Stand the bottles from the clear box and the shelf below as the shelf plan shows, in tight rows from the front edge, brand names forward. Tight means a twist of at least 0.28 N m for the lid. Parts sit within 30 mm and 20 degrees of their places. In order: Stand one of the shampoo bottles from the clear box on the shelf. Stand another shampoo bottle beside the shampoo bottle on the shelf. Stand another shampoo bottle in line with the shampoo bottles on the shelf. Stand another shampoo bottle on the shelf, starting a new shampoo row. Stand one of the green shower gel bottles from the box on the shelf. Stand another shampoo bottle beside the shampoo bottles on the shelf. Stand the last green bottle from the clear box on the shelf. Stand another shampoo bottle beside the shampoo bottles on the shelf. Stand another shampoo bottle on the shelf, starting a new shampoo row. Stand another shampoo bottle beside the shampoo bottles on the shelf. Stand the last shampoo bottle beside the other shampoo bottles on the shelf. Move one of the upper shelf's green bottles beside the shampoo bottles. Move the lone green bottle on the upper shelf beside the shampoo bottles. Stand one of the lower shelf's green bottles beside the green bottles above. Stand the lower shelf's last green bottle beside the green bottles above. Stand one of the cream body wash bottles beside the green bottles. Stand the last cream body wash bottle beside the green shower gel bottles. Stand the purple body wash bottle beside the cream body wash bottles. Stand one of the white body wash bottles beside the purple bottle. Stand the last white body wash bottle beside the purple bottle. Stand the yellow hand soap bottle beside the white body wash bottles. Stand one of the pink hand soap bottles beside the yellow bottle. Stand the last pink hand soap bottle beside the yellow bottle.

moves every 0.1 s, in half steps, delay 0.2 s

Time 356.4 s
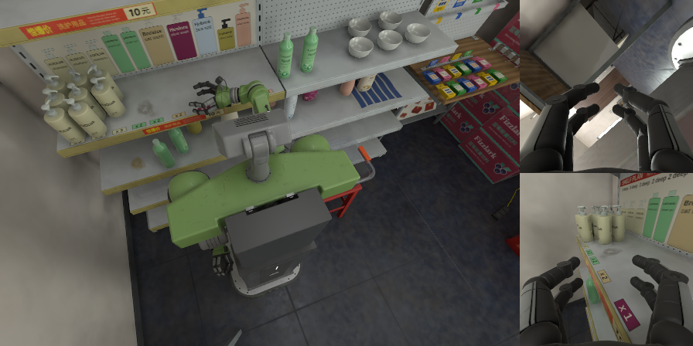C562 R444684432402516506506500600075t518455646i518546647m482546647r482454646e529732384 L454855285520519404565571527020t518518646i518482647m482482647r482518647e453774315

R632492498501494498500
R632492498
R632492498499496498500
R632492498501494498500
R621492500
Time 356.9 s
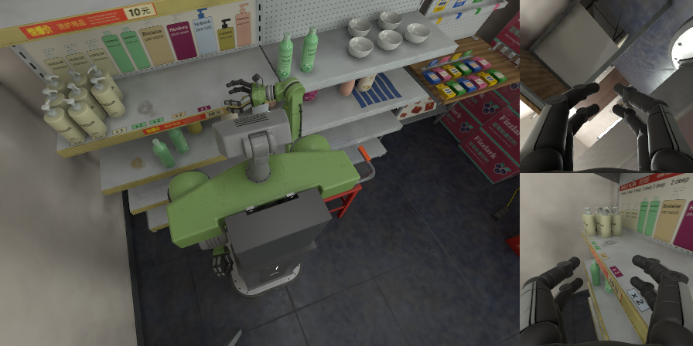C562 R479682432402517503503500600075t518455646i518546647m482546647r482454646e542734385 L454855285520519404565571527020t518518646i518482647m482482647r482518647e453774315

R602492501500496500500
R571494500
R534496500
R509498498
hold
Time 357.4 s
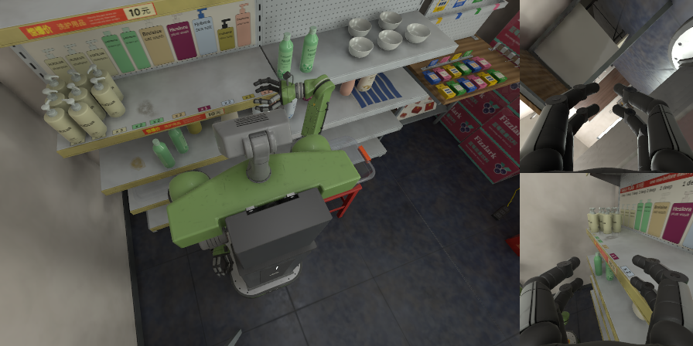C562 R501681432401517501501499600075t518455646i518546647m482546647r482454646e551732387 L454855285520519404565571527020t518518646i518482647m482482647r482518647e453774315

hold
hold
hold
R496502499
hold
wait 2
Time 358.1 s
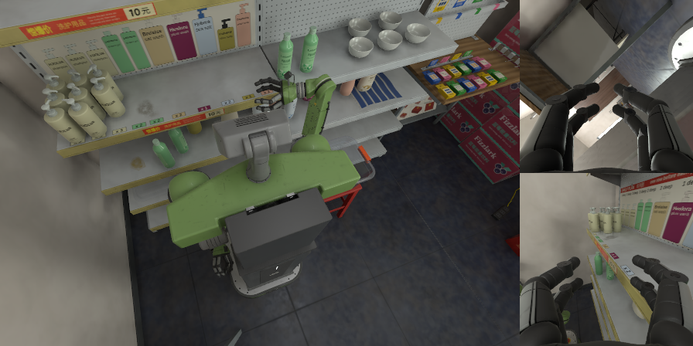C562 R501681432402517501500500600075t518455646i518546647m482546647r482454646e551732387 L454855285520519404565571527020t518518646i518482647m482482647r482518647e453774315

B500501500
B500507500
B500519500
B500533500
B500546500
B500555500
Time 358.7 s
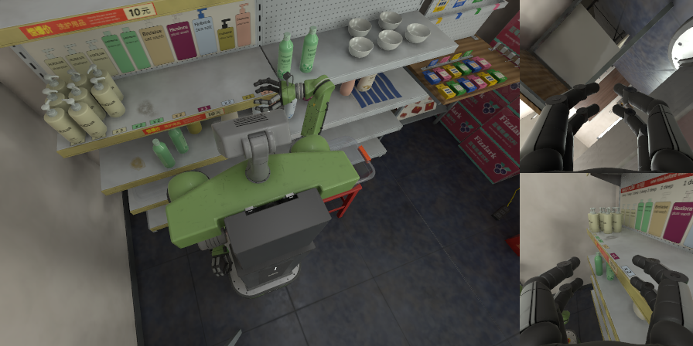C562 R498681431401517501501500600075t518455646i518546647m482546647r482454646e544732384 L450855284519519404565571527020t518518646i518482647m482482647r482518647e447774313

B501562500
B501565500
B500564500
B500560500
B500553500
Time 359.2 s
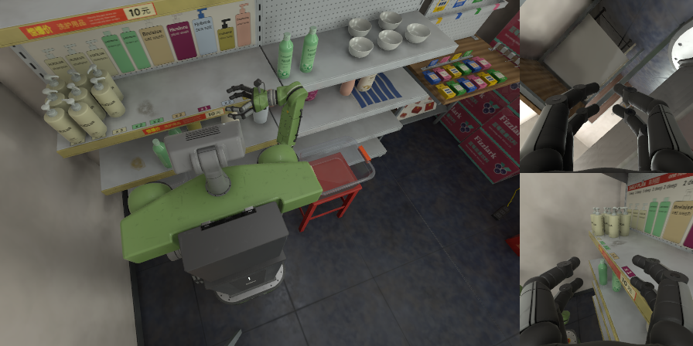C562 R467681420402517501501500600075t518455646i518546647m482546647r482454646e514732374 L420855273520519404565571527020t518518646i518482647m482482647r482518647e417774302

B500544500
B500532500
B500518500
hold
hold
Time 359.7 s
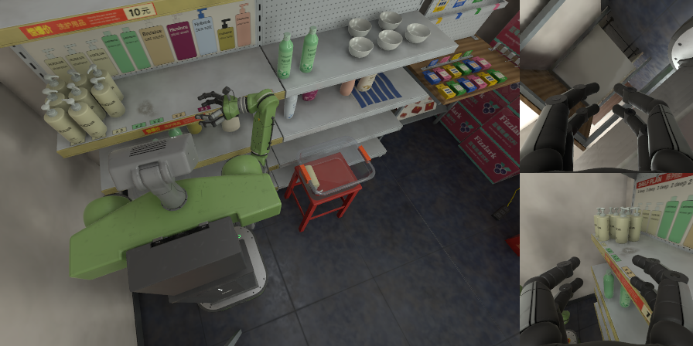C562 R444681412402518501501500600075t518455646i518546647m482546647r482454646e495732367 L398856265520519404566570527020t518518646i518482647m482482647r482518647e397774295

hold
hold
hold
hold
hold
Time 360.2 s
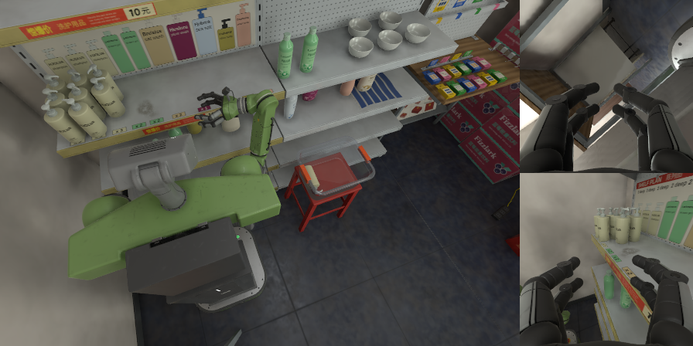C562 R445681412402517501501500600075t518455646i518546647m482546647r482454646e495732367 L398855266519519404565571527020t518518646i518482647m482482647r482518647e397774295

hold
R535502515510510501500t500498500i500502500m500502500r500498500
R569504529521522500500t500492500i500508500m500508500r500492500
R600508542528534496500t500487500i500513500m500513500r500487500
R615514549531540493500t500484500i500516500m500516500r500484500
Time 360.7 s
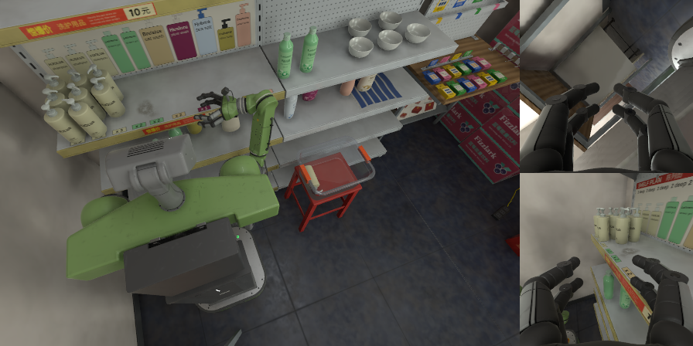C562 R449681414402517506505495600077t518453646i518547647m482547647r482453646e498733366 L398855265520519404565571527020t518518646i518482647m482482647r482518647e397774295

R623520549533542489500t500483500i500517500m500517500r500483500
R626526548531542486500t500484500i500518499m500518499r500482499
R625532543527540481500t500486498i500517496m500517496r500483496
R623536541523540478500t500490497i500511496
R623542536518538474500t500493496
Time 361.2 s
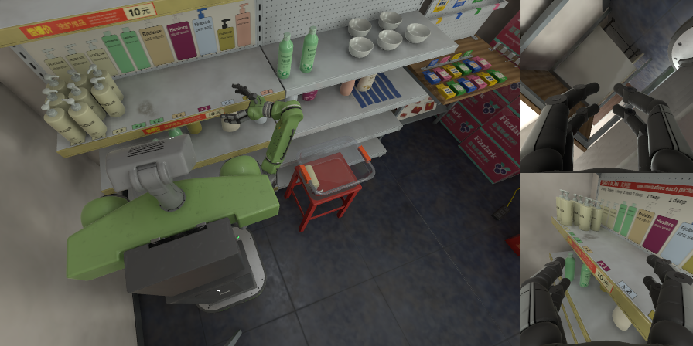C562 R480686428412518544537467587126t518427647i518573646m482573646r482427646e508736362 L398855265520519404565571527020t518518646i518482647m482482647r482518647e397774295

R623548535514536473500
R622554530509534471500t500499499
R619558527505530470500
R618562523501526469500
R618568518496524470500
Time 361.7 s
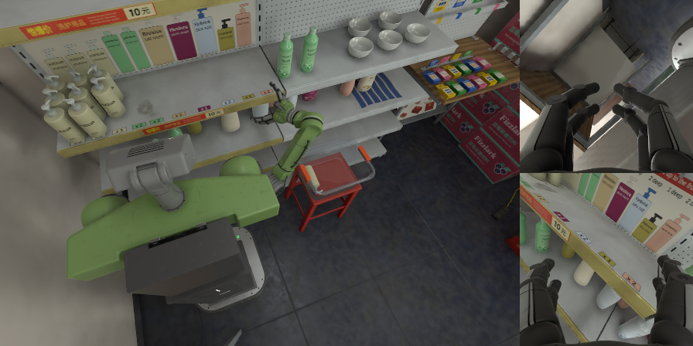C562 R513699438436528571551446567126t518419643i518581643m482580643r482420643e515739360 L398855265520519404565571527020t518518646i518482647m482482647r482518647e397774295

R615572513493522469500
R612576508489518467500
R610580503486514469500
R606584500482510470500
R602590495478506470500
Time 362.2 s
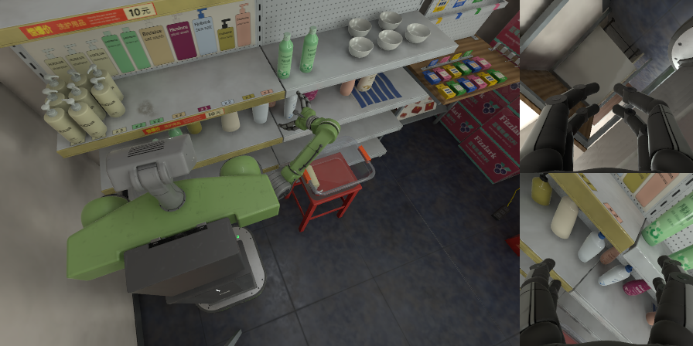C562 R544718442459546579546436562126t518419643i518581643m482580643r482420643e523740360 L398855265520519404565571527020t518518646i518482647m482482647r482518647e397774295

R597594489473500471500
R593598482471494472500
R587602476466488473500
R579606467461482476500
R570606460456474479500
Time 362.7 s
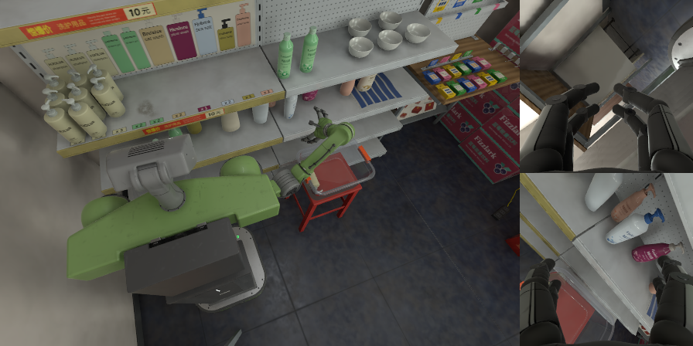C562 R571743439473570566530441575126t518419643i518581643m482580643r482420643e532739364 L398855265520519404565571527020t518518646i518482647m482482647r482518647e397774295

R557598454453466484500
R541588452451462490500
R524572449452458494500e528448538
R508554450452456498500e522438540
R497534460458460502500e516442538 Le501500498
